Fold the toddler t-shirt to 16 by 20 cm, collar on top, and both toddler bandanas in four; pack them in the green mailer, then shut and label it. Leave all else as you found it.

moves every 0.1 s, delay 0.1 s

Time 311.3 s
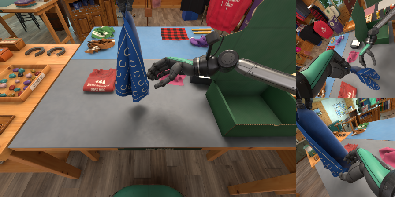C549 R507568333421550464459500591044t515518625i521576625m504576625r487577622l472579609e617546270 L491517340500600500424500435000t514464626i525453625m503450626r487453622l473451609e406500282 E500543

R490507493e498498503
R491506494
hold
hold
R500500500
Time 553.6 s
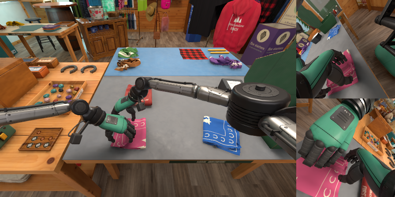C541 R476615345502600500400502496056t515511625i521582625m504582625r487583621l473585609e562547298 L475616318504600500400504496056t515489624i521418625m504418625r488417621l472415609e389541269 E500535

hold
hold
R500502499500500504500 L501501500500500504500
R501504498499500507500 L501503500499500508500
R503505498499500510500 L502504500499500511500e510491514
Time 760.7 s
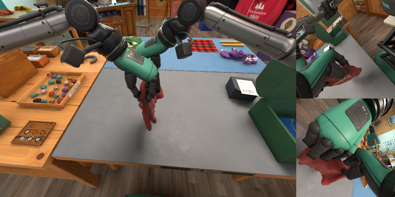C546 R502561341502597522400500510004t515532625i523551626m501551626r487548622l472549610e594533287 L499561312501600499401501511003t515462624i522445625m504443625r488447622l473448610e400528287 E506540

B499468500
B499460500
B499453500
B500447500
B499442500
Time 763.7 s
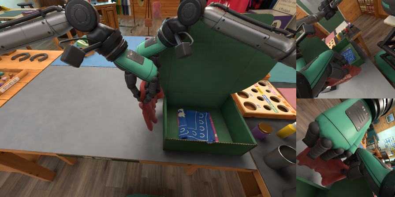C546 R502561341502597522400500510004t515532625i523551626m501551626r487548622l472549610e593533287 L499561312500600499401500511003t515462624i522445625m504443625r488447622l473448610e399528287 E506540

hold
hold
hold
hold
hold
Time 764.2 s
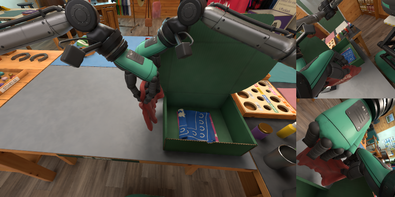C546 R502561341502597522400500510004t515532625i523551626m501551626r487548622l472549610e593533287 L499561312500600499401500511003t515462624i522445625m504443625r488447622l473448610e399528287 E506540

hold
hold
hold
hold
hold
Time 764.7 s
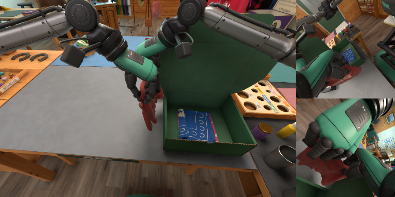C546 R502561341502597522400500510004t515532625i523551626m501551626r487548622l472549610e593533287 L499561312500600499401500511003t515462624i522445625m504443625r488447622l473448610e399528287 E506540

hold
hold
hold
hold
hold
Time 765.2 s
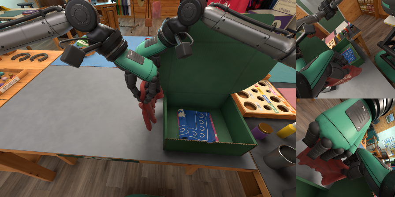C546 R502561341502597522400500510004t515532625i523551626m501551626r487548622l472549610e593533287 L499561312500600499401500511003t515462624i522445625m504443625r488447622l473448610e399528287 E506540

hold
hold
hold
hold
hold
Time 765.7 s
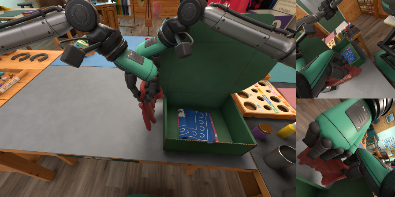C546 R502561341502597522400500510004t515532625i523551626m501551626r487548622l472549610e593533287 L499561312500600499401500511003t515462624i522445625m504443625r488447622l473448610e399528287 E506540

hold
hold
hold
hold
hold
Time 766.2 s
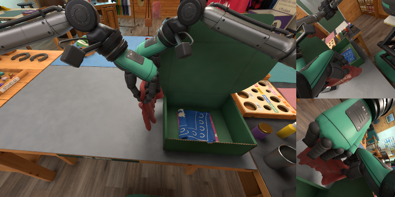C546 R502561341502597522400500510004t515532625i523551626m501551626r487548622l472549610e593533287 L499561312500600499401500511003t515462624i522445625m504443625r488447622l473448610e399528287 E506540

hold
R500514501 L500514501
R501527502 L501526503500501500500
R502530503 L501529503
R505519503 L504519503
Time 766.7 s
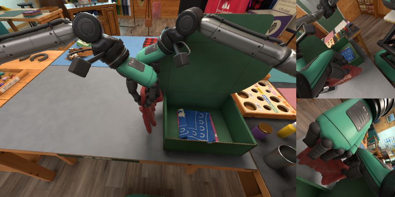C546 R502570342502597522400500510004t515532625i523551626m501551626r487548622l472549610e594537286 L500570313500600499401500512003t515462624i522445625m504443625r488447622l473448610e399531287 E506540

R516511501 L515511501
R529505499 L528505499
R540503498 L540502497e529496522
R546502498 L546502497501500501500
R547503497500500501500e530500475 L548503496
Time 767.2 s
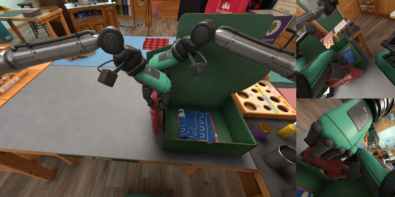C546 R517572342502597523400500510004t515532625i523551626m501551626r487548622l472549610e603539279 L514573313499600499401499512003t515462624i522445625m504443625r488447622l473448610e410531296 E506540

R545504496500500502500 L546503495501500502500
R543505496500500502500 L544504495
R543507496500500502500 L544506495501500502500
R542511496500500503500 L543511495501500503500e544497513
R541514496500500504500 L541514495501500503500e543497510
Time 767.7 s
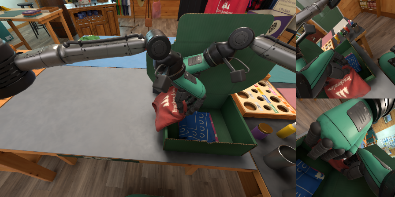C546 R539576340498597523401496510004t515532625i523551626m501551626r487548622l472549610e616541266 L536576310495600500401495512003t515462624i522445625m504443625r488447622l473448610e431530305 E506540

R539519496500500504500 L539518496501500503500
R537521497500500504500 L538520496501500504500
R536525496500500504500 L536524496501500504500
R535526496500500504500e510503478 L535527496501499504500
R533528497500500504500e508502481 L533529496501499503500
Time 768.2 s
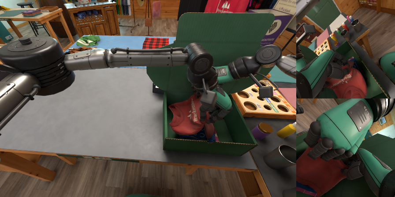C546 R557587338491597524401488510004t515532625i523551626m501551626r487548622l472549610e623544253 L554587309488599501402488512003t515462624i522445625m504443625r488448622l473448610e452532306 E506540

R531529497500501504500 L532529496501500503500
R528530497500501503500 L529529496501500503500
R526529497501500502500 L527529497501500502500e532522491
R523527498501500502500 L523527497501500501500e526528489
R519524498 L519525498e522528489
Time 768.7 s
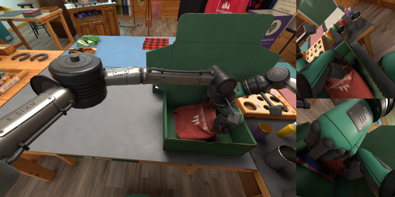C546 R572603337485596524402482510004t515532625i523551626m501551626r487548622l472549610e625547247 L569603307483598501402483512003t515462624i522445625m504443625r488447622l473448610e469542302 E506540

R514520499 L515521498e517519490
R511519499 L512518498501500500500
R506511499 L507511499
hold
hold
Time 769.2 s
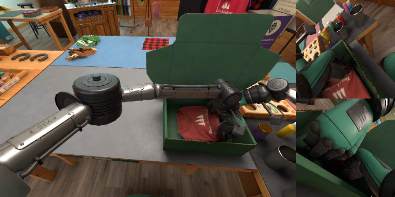C546 R576609336485596524402482510004t515532625i523551626m501551626r487548622l472549610e625549246 L573610307482598502402482512003t515462624i522445625m504443625r488448622l473448610e475548299 E506540

hold
hold
R500500500
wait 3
R500500500500500499500 L500499500500500498500
R500499500500500497500t503526490i497486494m503493496r500502500l499504500 L500499500500500497500t503477490i498510496m500505498r500499500l499497500
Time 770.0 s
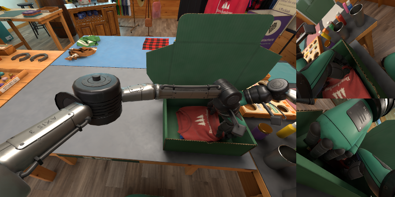C546 R576609336486596524402483511004t515532625i523551626m501551626r487548622l472549610e625549246 L573610307483598502402483512003t515462624i522445625m504443625r488448622l473448610e475548299 E506540

R499499500499500496500t501510497i498502499m502505499r500512501l498513501 L500499499499500496500t501494497i498498499m500496500r500491500l498489500
R499498500499500496500t500494500i499516501m501514500r499523502l499519501 L499499499499500496500t500511499i499486500m500487500r500483500l499485500
R500499500499500496500t500489500i499519499m501517499r500516500l501517500 L499499500499500496500t500516500i499485500m500486500r500487499l500484500
R500499500500500496500t500487500i499518498m502517498r501508498l501510499 L500499500500500496500t500518501i500486500m500489500r500490499l501489500
R500498500500500496500t500492500i500509499m501509499r501504498l501507499 L501498500500500496500t500509500i500494500m500496500l501493499
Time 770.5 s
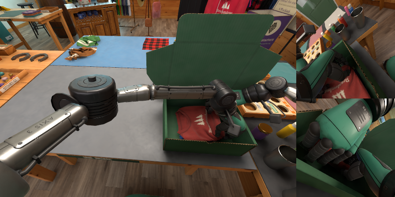C546 R576609336492597523401489511026t515526624i521567626m503566626r487568623l472568610e625548247 L573609307490599501401489512027t515473624i521431625m504430625r487432622l472431610e471549300 E506540

R501497500500500496500t500498500i500502500m500503500l501505499 L501498500500500496500t500503500i500499500r500497500
R504497500500500495500m500499501 L503497500499500495500t500499500
R506496499499500494500t500501500 L505496500499500494500
R507494499499500493500t500501500i500499500 L507494499499500494500
R506491499499500494500 L507492499499499494500
